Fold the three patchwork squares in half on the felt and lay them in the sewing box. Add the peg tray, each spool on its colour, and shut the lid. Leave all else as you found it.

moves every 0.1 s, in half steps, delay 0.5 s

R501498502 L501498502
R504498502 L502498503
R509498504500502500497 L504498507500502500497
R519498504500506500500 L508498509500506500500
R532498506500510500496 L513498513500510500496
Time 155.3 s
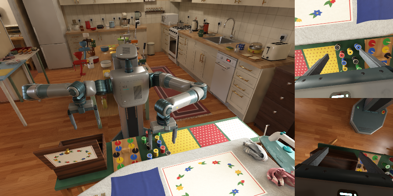C532 R402676441500600500596500528128e322624465 L517688409500600500404500473128e577632468

R544498505500514500500 L519498519500514500500
R556500507500518500496 L524498523500518500496
R566500508500522500500 L530498528500520500500
R578500507500524500494e561452454 L532498532500524500494
R588500508500528500500e573446451 L535498537500528500500
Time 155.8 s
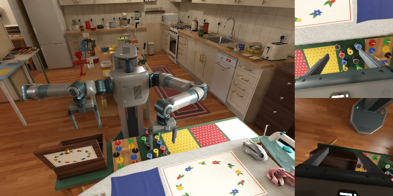C532 R403676441500600500596500527125e323623464 L518688409500600500403500474125e578632468

R596500510500530500494e584442449 L537496540500532500494
R605500512499534498500e594444447 L542496544500534500500
R612500512499536498493e603446446 L545496545500536500493
R618502510499538498500e613446447 L547498548500538500500
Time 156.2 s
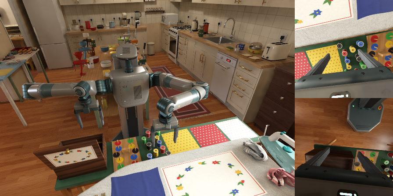C532 R411676442500600500598500518117e329619459 L521688412500600500401500483117e581633471

R622504510499540498493e623448451 L550498549501540502493
R626504512499542498500e630450455 L552496552501540502500
R629504513499542498492e635454462 L551496555500542500492
R631504512501544497500e639458469 L551496555500542500500
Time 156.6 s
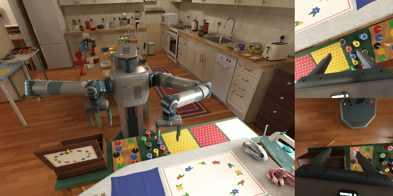C532 R426677443499600500600501501105e342609451 L527687418500600500400500500105e588634476

R631504512501544497493e639462476 L551496555500544500493
R631506512501544497500e637466481 L551498555502544499500
R629506513499544498492e639472488 L550498556502544499492
R626506512499544498500e636478494 L549498554500544500500
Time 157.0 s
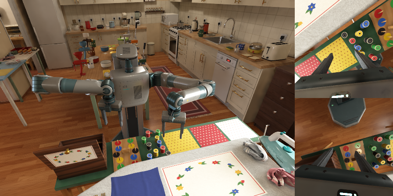C532 R445677444499600500598501479091e361600443 L535687426500600500402500522091e596635483

R623506512499544498494e631482502 L548496553500544500494
R621508511499544498500e626488505 L548496553500544500500
R615508510499542498493e620492509 L545496552502542499493
R608510510499542498500e612496512 L541498550502542499500
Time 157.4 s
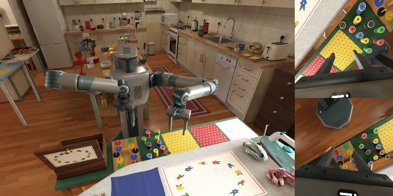C532 R467678446499600500589501455076e384593439 L543687434500600499411500545076e604637491

R601510509499540498495e604498515 L537498547500540500495
R594510509499538498500e595502515 L532498543500538500500
R584510509499534498494e588504515 L531496542500534500494
R579520509499534498500e582510514 L527506539502534499500
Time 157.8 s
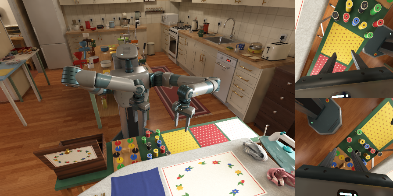C532 R487680448499600500575501434062e406589439 L551687443500600499425500566062e611638501

R574536508501534497495e581516512 L526518541502534499495
R571558507499536498500e584528509 L523540540500536500500
R566576508499534498497e585538507 L523558540500534500497
R558580508499530498500e579542505 L520564535500530500500
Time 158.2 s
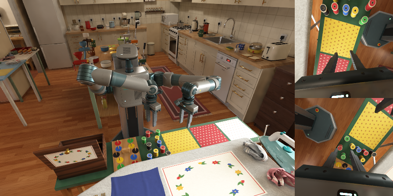C532 R505682449499600500558501419050e424588442 L558687451500600499442500581050e616640509

R545570507499524498500 L514558526500524500500
R527550504499516498500 L507540519500518500500
R513526501
hold
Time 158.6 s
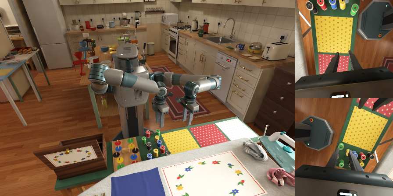C532 R518687451499600500541500409039e438590444 L563690457500600500459500591039e620642516

hold
hold
hold
hold
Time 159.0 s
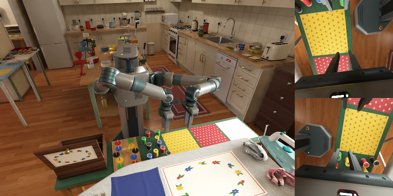C532 R526699452499600500527500404036e449595445 L566700462499600500473500596036e623648523

R496498505 L497496502
hold
R495496503
hold
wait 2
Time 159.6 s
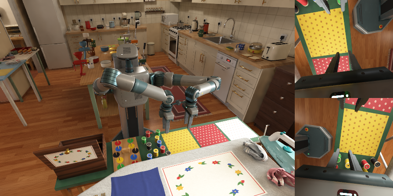C532 R527700452500600500526500403036e450596445 L566701462499600500475500597036e623648523

R497508499 L496506500
R497518499 L493516497
R493532497 L492532495
R493542497 L490542492
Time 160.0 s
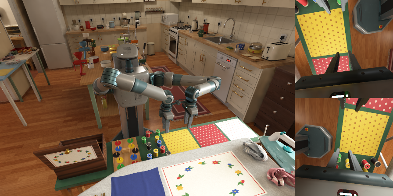C532 R527700452500600500526500403036e450596445 L566700462499600500475500597036e623648523

R492544495 L490544495
R495540496 L490540495
R496530498 L494530499
R497522499 L496520500
R497516502 L498514501
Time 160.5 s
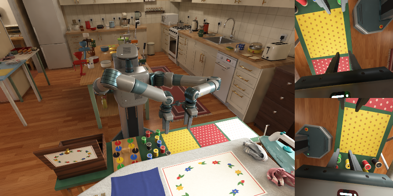C532 R526703452500600500526500403036e450597445 L565703462500600500475500597036e623649523

R497510502 L498510501
R497508502 L498506501
L498504501
R498502501
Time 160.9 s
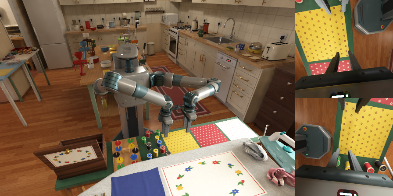C532 R526710451500600500526500403036e451601443 L564710461499600500475500597036e622653521

hold
hold
hold
hold
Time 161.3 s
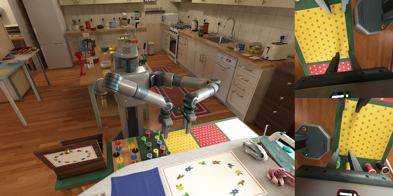C532 R526712451500600500526500403036e452602443 L564712461499600500475500597036e623654522

R498500501 L498500501
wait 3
R498500501
L497500502
hold
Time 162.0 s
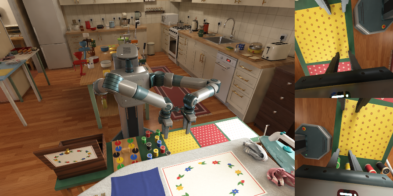C532 R526713451500600500526500403036e452602442 L564713461499600500475500597036e623654522

R498500501 L498502501
hold
hold
R498500501500500500495 L498502501500500500495
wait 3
R497500499500502500495 L497502502500500500495
hold
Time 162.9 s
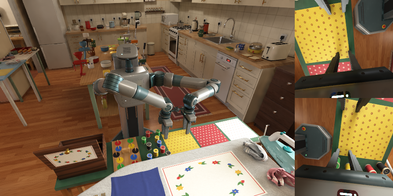C532 R526713451500600500526500403036e452602442 L564713461500600500475500597034e623654522

R497500499500500500495 L497502502500500500494
hold
hold
hold
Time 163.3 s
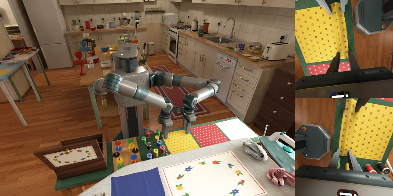C532 R526713451500600500526500403026e452602442 L564713461500600500475500597026e623654522

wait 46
R497500502500500500495 L498502501500500500495
hold
hold
hold
hold
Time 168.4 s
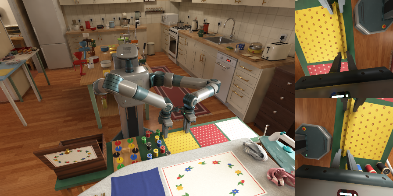C532 R526713451500600500526500403021e452603442 L564713461500600500475500597021e623654522

hold
hold
hold
hold
hold
hold
hold
hold
hold
hold
hold
hold
hold
R498500501
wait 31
R498500501500500500495 L498502501500500500495
hold
hold
hold
hold
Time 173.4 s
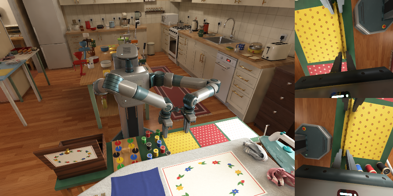C532 R526713451500600500526500403016e452603442 L564713461500600500475500597016e623654522

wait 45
R498500501499500498496 L498502501500500500496
hold
hold
hold
hold
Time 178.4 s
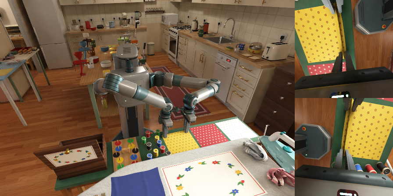C532 R526713451500600500526500403011e452603442 L564713461500600500475500597011e623654522

R498500501500500500495 L497502502500500500495
hold
hold
hold
hold
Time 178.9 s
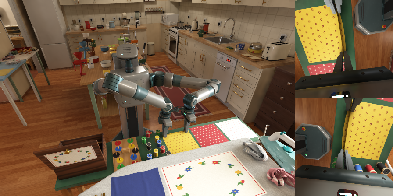C532 R526713451500600500526500403005e452602442 L564713461500600499475500597005e623654522

hold
R499492498 L497494499
R498484497 L498486497
R500470493e495490503 L498472494
R499458491e492484505 L501458490
R501454487 L502452489
R502454485 L502454485
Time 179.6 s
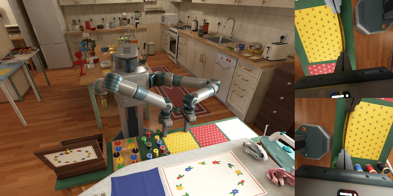C532 R526713451500600500526500403002e452602442 L564713461500600499475501597002e623654522

R503460479 L503458479e491476482
R504464473e495500496 L504464473
R508466464 L508466464e488482474
R510468456 L510468456
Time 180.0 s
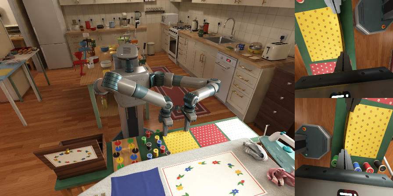C532 R526708450500600500526500403002e451601443 L565709460499600500475500597002e622653521

R509476451 L510476453
R509482451 L511482450
R509490451 L510490453
R510498456 L510498456
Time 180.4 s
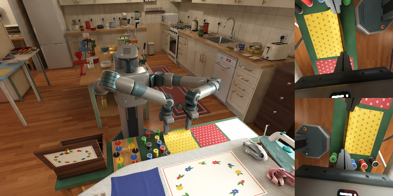C532 R527702446500600500526500403002e449599443 L566702456499600500475500597002e621649519

R508508457 L508506457
R508514460 L509512459
R509518461 L509516461
R506520465 L506520465
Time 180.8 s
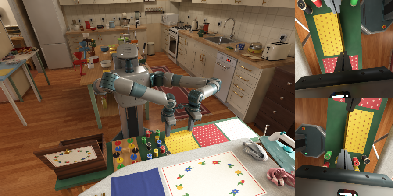C532 R529698438500600500526500403002e449600442 L568699448499600500475500597002e619648514

R505522471 L507522470
R504524473 L506524475
R504526476 L505526478
R503526479 L502526480
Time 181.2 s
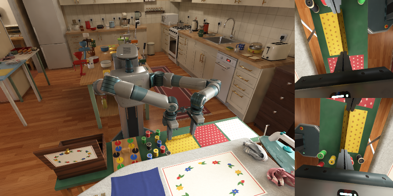C532 R531700431500600500526500403002e450604440 L570700441499600500475500597002e617648510

R502522485 L502524485
R501518490 L501518490
L501510494
R499504498
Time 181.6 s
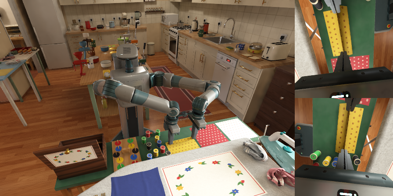C532 R532704426500600500526500403002e451609438 L571704436499600500475500597002e616650507

hold
hold
hold
R496498505500500500510 L496498505502500499510
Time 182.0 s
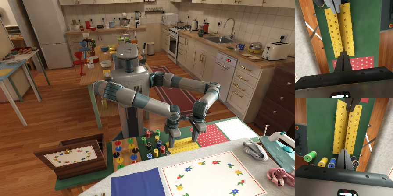C532 R533708423500600500526500403002e452612437 L571708433499600500475500597002e615652505

R495498508500500500523 L495498508502500499523
R494500513 L492500514
R493500519500500500518e503494505 L493500519500500500517
R492502524 L493502523e507498515
R492502524500500500507 L493500523500500500508
R492502521 L494500520
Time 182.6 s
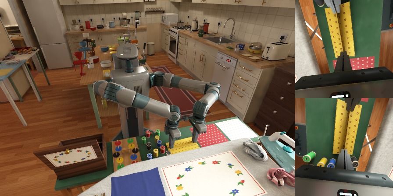C532 R533708423500600500526500403009e453613437 L572708433499600500475500597004e615652505

R494500516 L491500515
hold
hold
hold
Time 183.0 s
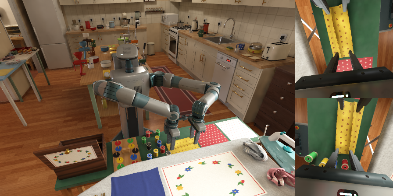C532 R532708425500600500526500403043e452611438 L571709435500600500475500597042e616652506

hold
R499498498 L501496497
R500496493500500500504 L502494492500500500504
R503494486 L503492486
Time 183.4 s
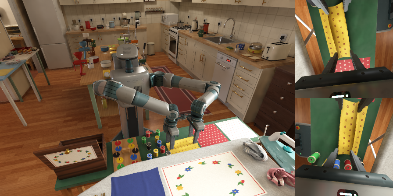C532 R531709428500600500526500403050e452610438 L570709438500600500475500597050e617652508

R504490483 L501488483
R502478485500500500503 L502478485499500498503
R501466487500500500505 L501464487499500498505
R501448490 L501448490
R499438491 L500438493
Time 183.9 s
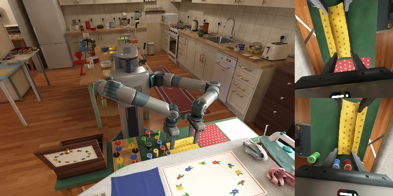C532 R532709427500600500526500403054e452610438 L570709437500600500475499597054e616652508

R498440494 L500440493
R500450496 L501450497
R499468498 L499468498
hold
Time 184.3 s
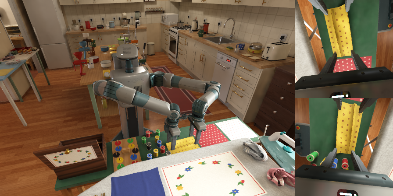C532 R533705425500600500526500403059e452611438 L571705434500600500475500597059e615651506

hold
hold
hold
R499506506499500498488 L496506505500500500487
